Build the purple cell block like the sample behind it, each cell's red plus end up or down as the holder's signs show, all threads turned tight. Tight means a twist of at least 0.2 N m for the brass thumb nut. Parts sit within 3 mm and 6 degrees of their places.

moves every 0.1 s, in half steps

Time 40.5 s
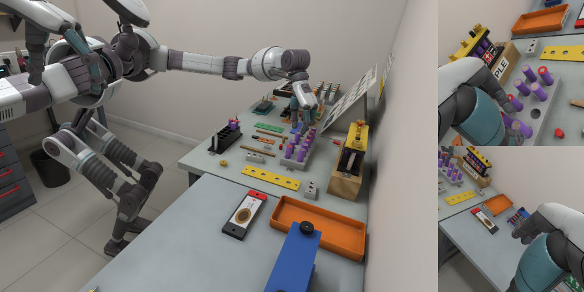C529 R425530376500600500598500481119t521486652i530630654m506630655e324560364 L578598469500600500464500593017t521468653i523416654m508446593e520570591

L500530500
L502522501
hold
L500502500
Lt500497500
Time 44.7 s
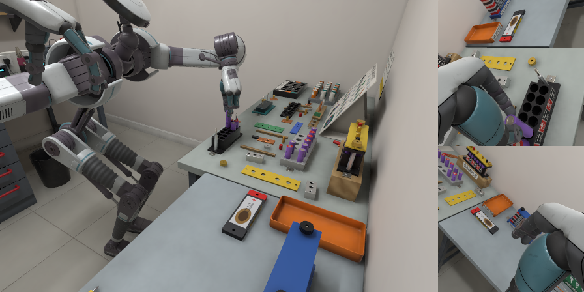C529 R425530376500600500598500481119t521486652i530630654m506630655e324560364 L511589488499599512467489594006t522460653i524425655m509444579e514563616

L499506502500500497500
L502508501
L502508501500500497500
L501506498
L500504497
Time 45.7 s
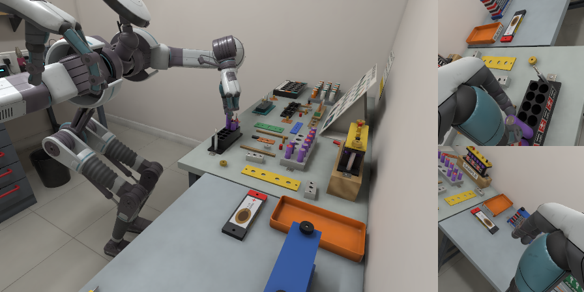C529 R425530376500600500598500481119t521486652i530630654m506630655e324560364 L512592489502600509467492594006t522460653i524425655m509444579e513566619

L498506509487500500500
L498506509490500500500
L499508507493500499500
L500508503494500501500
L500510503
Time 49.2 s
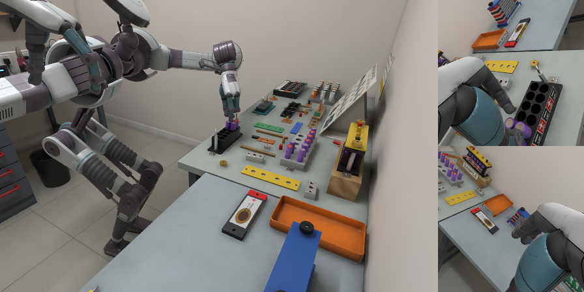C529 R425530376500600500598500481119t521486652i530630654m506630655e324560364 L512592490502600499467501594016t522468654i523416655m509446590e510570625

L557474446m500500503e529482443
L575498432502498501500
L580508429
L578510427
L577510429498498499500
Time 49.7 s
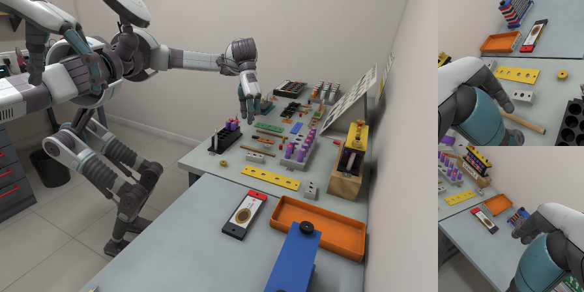C529 R425530376500600500598500481119t521486652i530630654m506630655e324560364 L531590473500600500466500594017t522468654i523416655m509446593e517568606

L577510429e518500432
L579512430498498499500e516494430
L579512430
L579512430498498499500
L573512434
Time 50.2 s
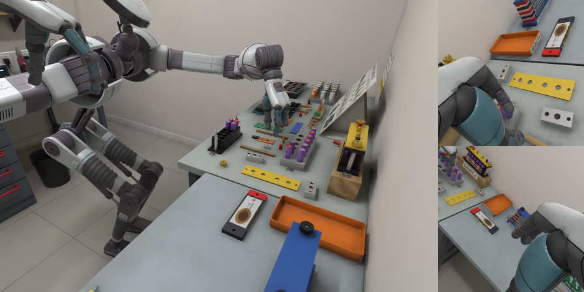C529 R425530376500600500598500481119t521486652i530630654m506630655e324560364 L552593454499600500465500594017t522468654i523416655m509446593e521568586

L565510440
L551506454500498497500
L534504471e502492466
L517504486e502494486
hold
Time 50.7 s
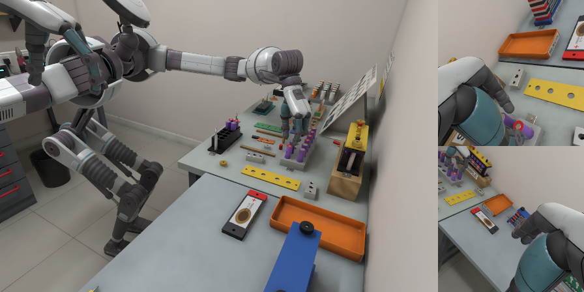C529 R425530376500600500598500481119t521486652i530630654m506630655e324560364 L563595443500600501464499593017t522468654i523416655m509446593e522566573

hold
hold
hold
L500508500
L500518500
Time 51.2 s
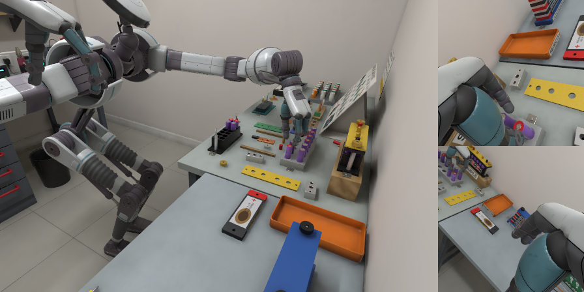C529 R425530376500600500598500481119t521486652i530630654m506630655e324560364 L563595443500600500464500593017t522468654i523416655m509446593e522567573

L502528501
L502530501
L500528500
L498520499
L500510500
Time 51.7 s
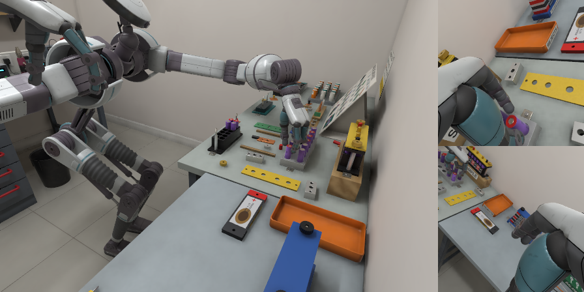C529 R425530376500600500598500481119t521486652i530630654m506630655e324560364 L563602443500600500464500593017t522468654i523416655m509446593e522571573

hold
hold
Lt500495500i500505500
Lt500493500i500507500
Li500507500
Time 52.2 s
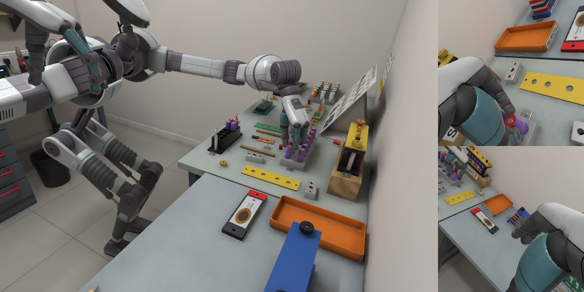C529 R425530376500600500598500481119t521486652i530630654m506630655e324560364 L564603443500600500464500593010t522463654i523421655m509446593e522571573

Lt500494500i501507500
Lt500499499i501503499
Lt500494498i501507498m500500499
Lt501489496i502511496m500500496
Lt501485496i502513496
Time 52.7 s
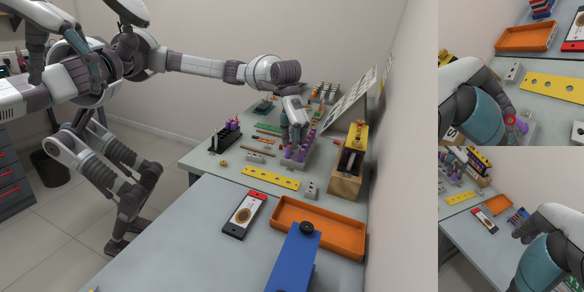C529 R425530376500600500598500481119t521486652i530630654m506630655e324560364 L564603443500600500464500593005t522461653i524425655m509446590e522571573

L500494500i502513496m500500496
L500482500m500500496
L500466500m500500496
L497450500i502513496m500500496e504468498
L491434505e505460504
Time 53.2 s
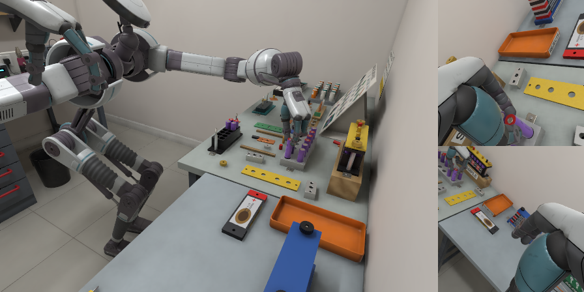C529 R425530376500600500598500481119t521486652i530630654m506630655e324560364 L563594443500600500464500593005t521460653i524425655m509446584e522567573

L480420515t502487496m500500496e504458511
L470428524502494501500e502462523
L460452529503482503500m500500497
L448476538505472504500m500499498
L436490549506468502500
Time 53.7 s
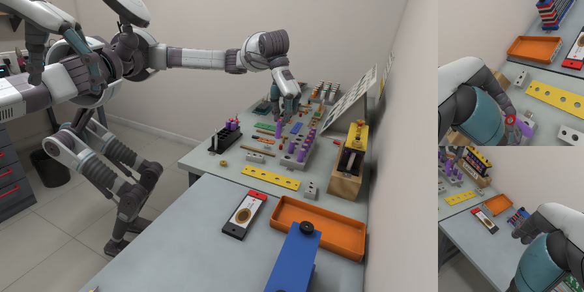C529 R425530376500600500598500481119t521486652i530630654m506630655e324560364 L553581451499600502450498587005t522460653i524425655m509445580e523559580

L424494557506466502500
L420496561506466502500e495482550
L419496563507466504500e495480543
L416498563506466505500e495482537
L418500562506466505500e494482532
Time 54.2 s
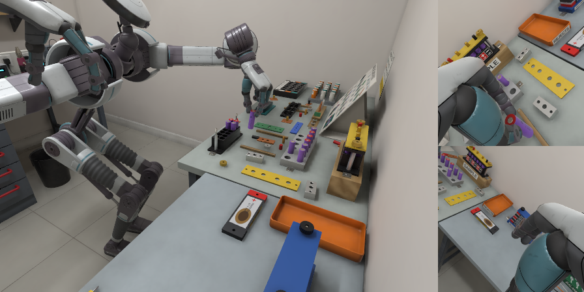C529 R425530376500600500598500481119t521486652i530630654m506630655e324560364 L531580468496600505425493566005t522460653i524425655m509445579e521555593

L419496563507466504500e495480525
L426500555507470504500e497482516
L443506544507476504500
L464518527506484505500
L484536516
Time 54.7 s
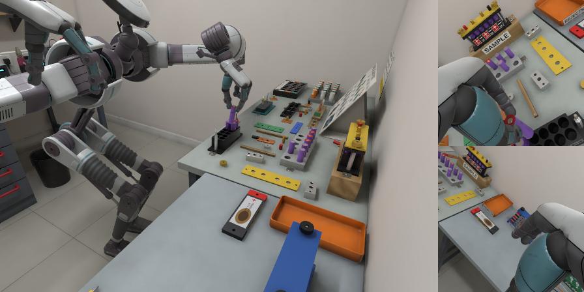C529 R425530376500600500598500481119t521486652i530630654m506630655e324560364 L515582480492599508413489548005t522460653i524425655m509445579e520552598

L496546507
L501540506
L502522501
L500508500
hold
L500500500t503487497m500499499
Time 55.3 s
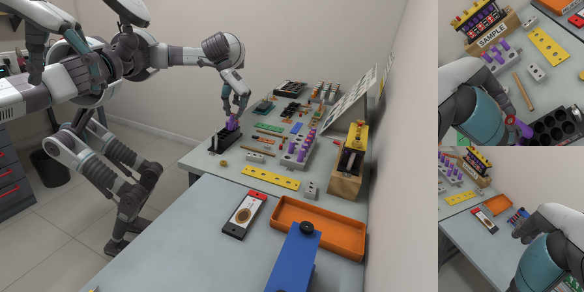C529 R425530376500600500598500481119t521486652i530630654m506630655e324560364 L515589481491599509413488548005t522460653i524425655m509445579e520557600

hold
L500502500500500497500
L500506500501500496500
L497508500501500496500
L497508500501500496500
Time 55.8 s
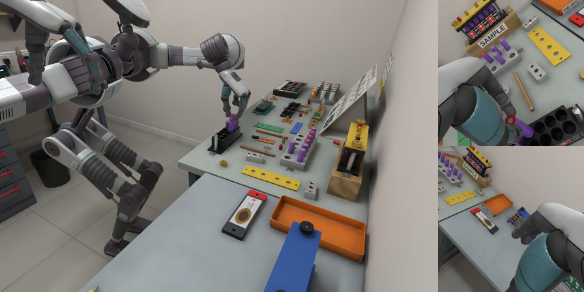C529 R425530376500600500598500481119t521486652i530630654m506630655e324560364 L515590481493599509413490548006t522460653i524425655m509444579e520558599

L500506500
L501504498500500497500
L501504498
L501502498498500499500
L500502500497500497500
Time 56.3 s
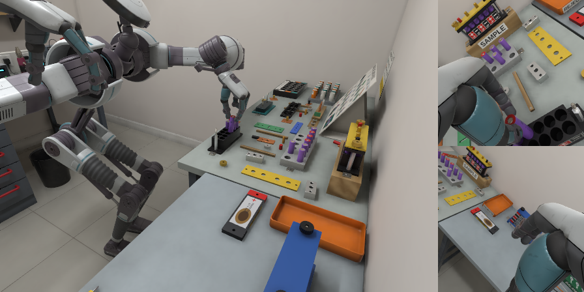C529 R425530376500600500598500481119t521486652i530630654m506630655e324560364 L515592481496599509413492548006t522460653i524425655m509444579e520558599

L497502503494500495500
L495504506492500494500
L494506508492500491500e495504522
L495508506494500492500
L495508503494500495500
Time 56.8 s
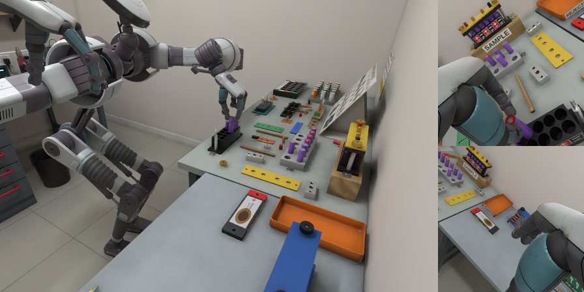C529 R425530376500600500598500481119t521486652i530630654m506630655e324560364 L514593482502600503412500548006t522460653i524425655m509444579e519560603

L496508502495500496500
L497510503497500497500
L499512502
L500512500
L501510498
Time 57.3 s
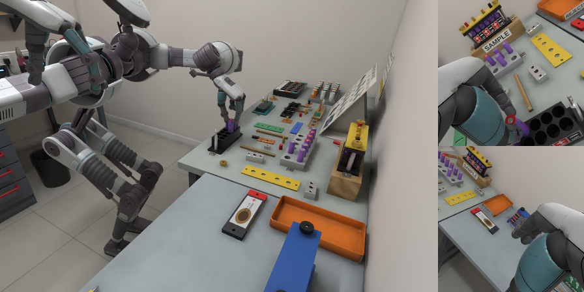C529 R425530376500600500598500481119t521486652i530630654m506630655e324560364 L514596482503600501412503548006t522460653i524425655m509444579e518562605

L501510498
L500510500
L500512500
L500512500
L500512500
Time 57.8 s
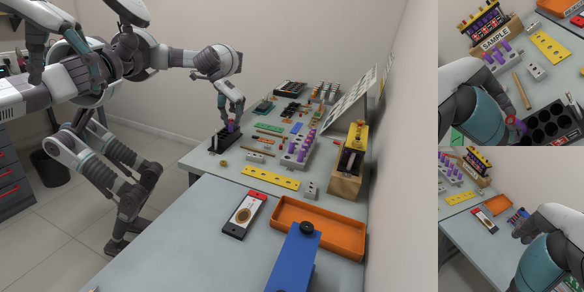C529 R425530376500600500598500481119t521486652i530630654m506630655e324560364 L514599482503600501412503548006t522460653i524425655m509444579e518564605

L500512500
L501510498
L501506498
hold
hold
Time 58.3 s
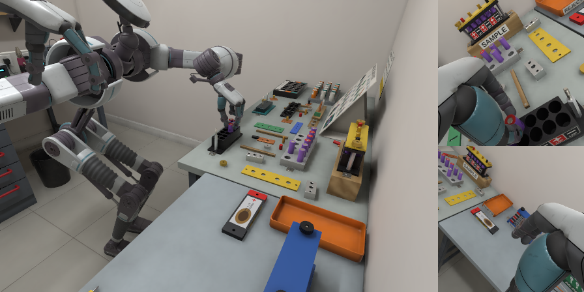C529 R425530376500600500598500481119t521486652i530630654m506630655e324560364 L514601482503600501412503548006t522460653i524425655m509444579e518566606

hold
Lt502493498i501507498
Lt501500500i500501500
Lt500501500i500499500
hold
L500502500t500500499i500499500
Lt500501500i500499500
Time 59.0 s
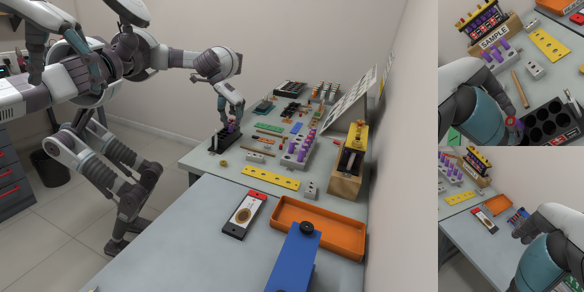C529 R425530376500600500598500481119t521486652i530630654m506630655e324560364 L514601482503600501412503548009t522463653i524423655m509444579e518566605

L500500500t500504500i499496500
hold
Li500497500
Lt500501500i500498500m500501506
L500494500t500499500m500500507
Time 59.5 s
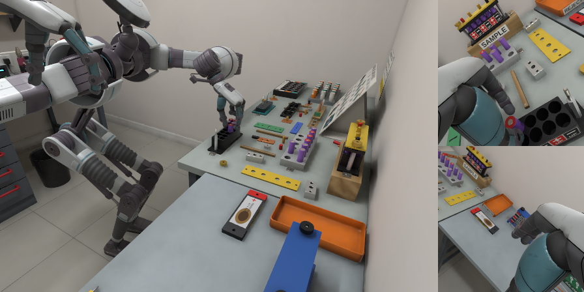C529 R425530376500600500598500481119t521486652i530630654m506630655e324560364 L514601482503600501412503548015t522467653i524419655m509444580e518566606

L500482500m500500507
L503464500t500502500i499497500m500499505e503472500
L511442499m500500503e504458498
L529440496500506500500m500500503
L556464492500516500500
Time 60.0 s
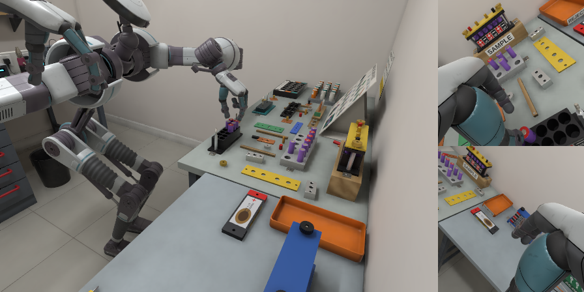C529 R425530376500600500598500481119t521486652i530630654m506630655e324560364 L517590482504600501413503550018t522468653i523416655m509444589e518559605

L583490491499524502500m500500502
L599504491499526502500m500500502e491508526
L603510489499526502500e494508516
L604510487500526500500m500501502e498510506
L605510489500526500500e500512497
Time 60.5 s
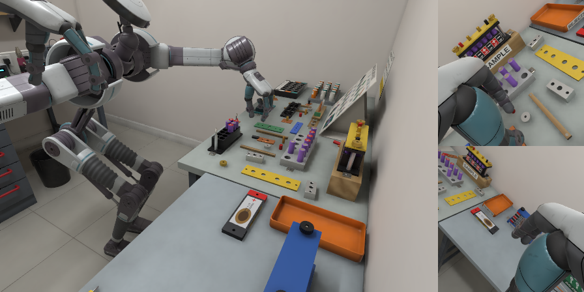C529 R425530376500600500598500481119t521486652i530630654m506630655e324560364 L542590479502600501427501568018t522468653i523415655m509445591e517560609

L607510487499526502500e502512488
L605512489499526502500e504514483
L604512487498528499500e507510472
L605510486498528499500e511508462
L605508486500526500500e511506452
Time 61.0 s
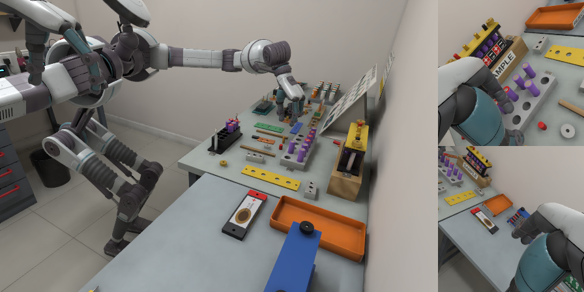C529 R425530376500600500598500481119t521486652i530630654m506630655e324560364 L570592475501600500447500584018t522468653i523415655m509445592e519562602

L601510488500524500500e512506445
L590510489498522499500e512506442
L572508492498518499500e510502451
L546504494498512499500
L525504498500506500500
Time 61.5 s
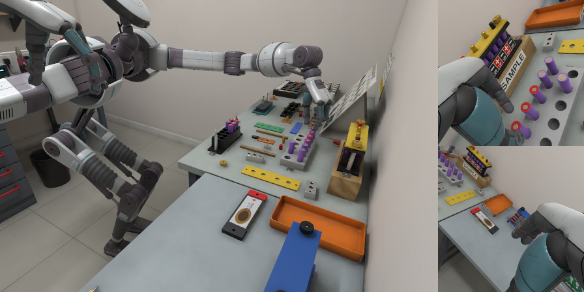C529 R425530376500600500598500481119t521486652i530630654m506630655e324560364 L591594473500600500463500593018t522468653i523415655m509445592e521563589

hold
hold
L500500500
hold
L500504500
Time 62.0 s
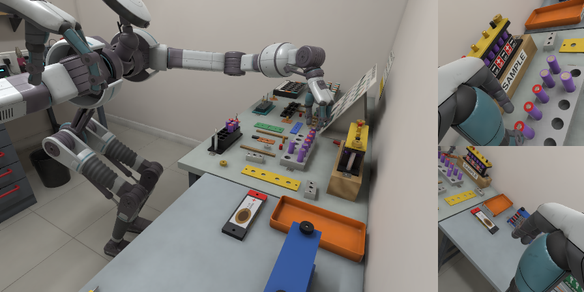C529 R425530376500600500598500481119t521486652i530630654m506630655e324560364 L593595473500600500464500593018t522468653i523415655m509445592e522563587

L500512500
L500524500
L500532500
L500532500
L500524500
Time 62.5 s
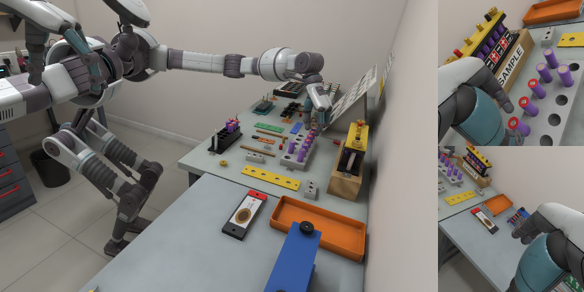C529 R425530376500600500598500481119t521486652i530630654m506630655e324560364 L593601473500600500464500593018t522468653i523415655m509445592e521566588

L500514500
hold
hold
Lt499498500i500503500
Lt500495500i501506500
Lt500492500i501506500
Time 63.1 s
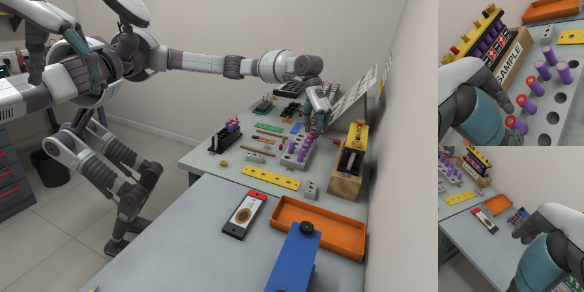C529 R425530376500600500598500481119t521486652i530630654m506630655e324560364 L592603473500600500464500593014t521466653i523418655m509445592e521567588

Lt500496500i501506500
Lt500496500i501506500
Lt500496500i500505500
Lt500497499i500503499
Lt501492497i501508497m500500497
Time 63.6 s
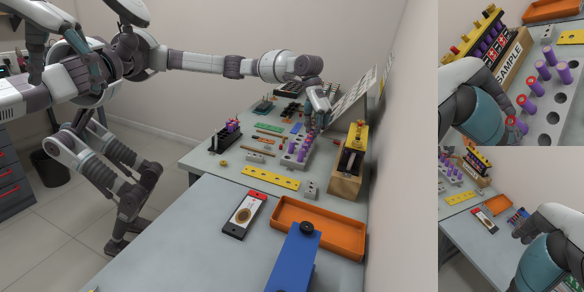C529 R425530376500600500598500481119t521486652i530630654m506630655e324560364 L592602473500600500464500593007t522462654i524424656m509445592e521567588

L500500500t501487496i502513496m500501496
L500488500i502513496m500500496
L500472500t501486497i502513496m500500496
L498452499i502513496m500500496e502468501
L494438501t501486496m500500496
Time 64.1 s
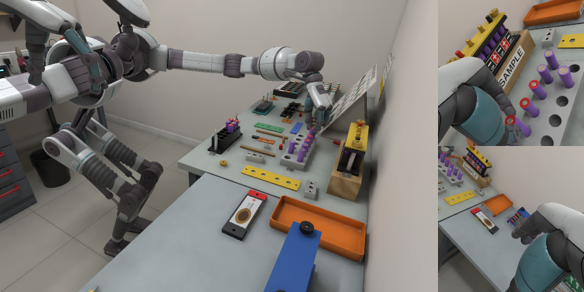C529 R425530376500600500598500481119t521486652i530630654m506630655e324560364 L592598473500600500464500593005t522460653i524425655m509445586e521564588

L479422503m500500496
L456422505
L428440508503502500500m500500496
L406468510506502499500e493482546
L395486511507502501500e490488549
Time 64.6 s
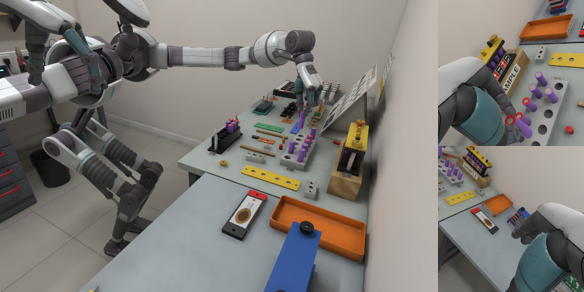C529 R425530376500600500598500481119t521486652i530630654m506630655e324560364 L578581474501600502464499593005t521460653i524425655m509445580e521557595

L392494512m500499498e490494546
L392500512505502504500e491496539
L390502513506502502500e491498536
L390500513506502502500e490496534
L392500512e492494525
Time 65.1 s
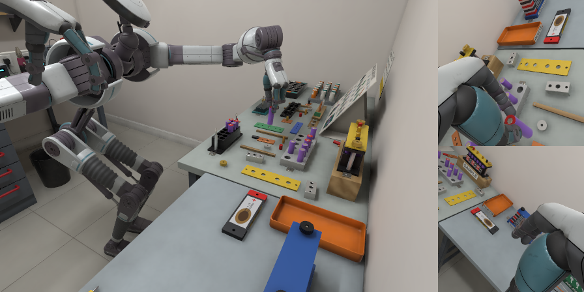C529 R425530376500600500598500481119t521486652i530630654m506630655e324560364 L549580478501600506466494594005t521460653i524425655m509444578e518555606

L392498512505502504500e494492523
L392500512506502502500e496492515
L392498512506502502500e497490510
L392500512e496488507
L403502510505500504500
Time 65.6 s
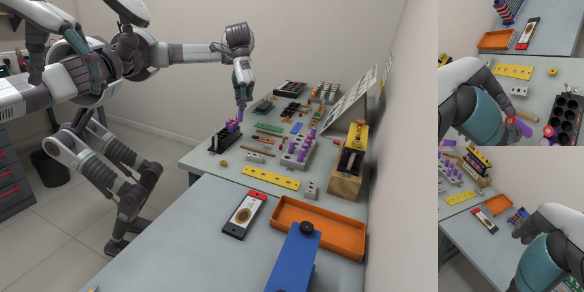C529 R425530376500600500598500481119t521486652i530630654m506630655e324560364 L520580481501600510467491594005t521460653i524425655m509444578e517553611

L420508509
L452526504503502503500
L482544503
L499546502
L502534501
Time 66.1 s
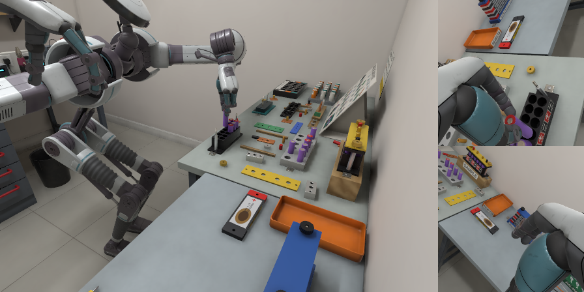C529 R425530376500600500598500481119t521486652i530630654m506630655e324560364 L508587483500599512467488594005t521460653i524425655m509444578e516556612

L500516500
L500504500
hold
hold
hold
L500502500
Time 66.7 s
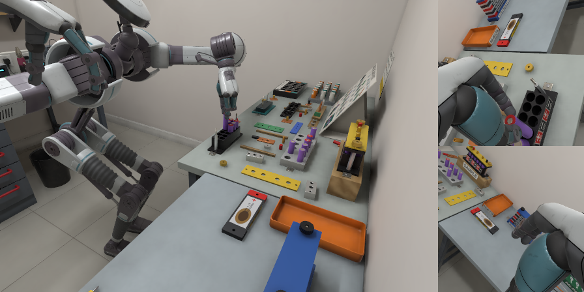C529 R425530376500600500598500481119t521486652i530630654m506630655e324560364 L509589483499599512467488594005t521460653i524425655m509444578e516558612

L499506502498500499500
L500508503
L500508503498500499500
L500506500
L500504497e500496503
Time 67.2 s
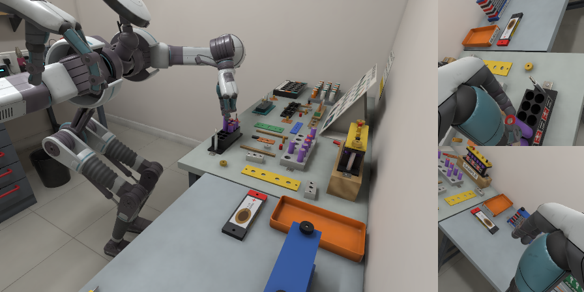C529 R425530376500600500598500481119t521486652i530630654m506630655e324560364 L508591483500599511467490594005t521460653i524425655m509444578e516559613

L500502497497500500500
L500502500496500499500
L501504506494500501500
L499504507492500501500t502487496
L498504509490500500500
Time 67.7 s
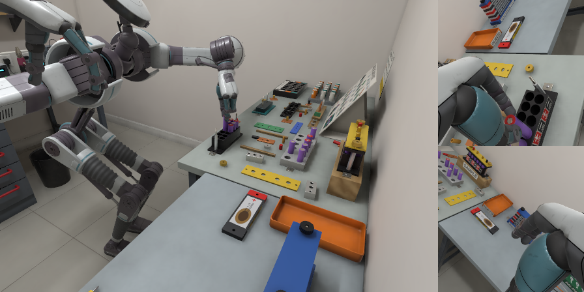C529 R425530376500600500598500481119t521486652i530630654m506630655e324560364 L508592484500600506467495594005t521460653i524425655m509444578e514561616

L500504510488500498500
L501506508490500500500
L501510506493500499500
L497510503
L499510502497500500500
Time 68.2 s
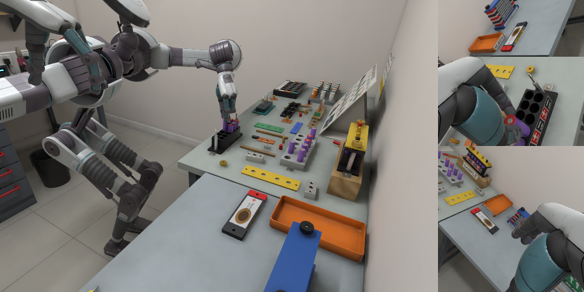C529 R425530376500600500598500481119t521486652i530630654m506630655e324560364 L508594485501600499467501594005t521460653i524425655m509444578e511565622

L500510500
L500512500
L500512500
L500510500
L500510500
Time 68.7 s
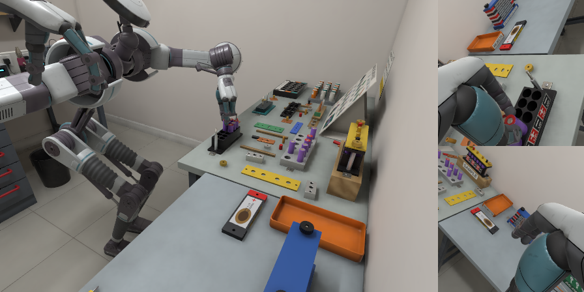C529 R425530376500600500598500481119t521486652i530630654m506630655e324560364 L508597485501600498467502594005t521460653i524425655m509444578e511567623

L500510500
L500510500
L500510500
L500510500
L500510500
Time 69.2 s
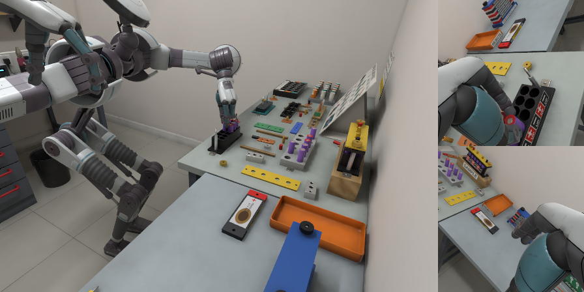C529 R425530376500600500598500481119t521486652i530630654m506630655e324560364 L508600485501600499467502594005t521460653i524425655m509444578e510569623

hold
hold
hold
Lt501493498i501507498
Lt500499500i500501500
Lt500501500i500499500
